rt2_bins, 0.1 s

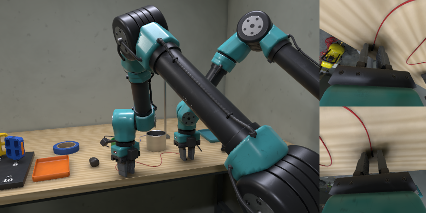R 602 -75 17, 0 -1 -100, -25 -97 1, 24. L 635 188 15, -1 0 -100, 22 -98 0, 24. Camera -210 638 458, 80 -57 -21, -58 -81 -1

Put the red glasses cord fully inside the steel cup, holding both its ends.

0 128 128 127 128 128 128 190 128 128 128 128 128 128 190
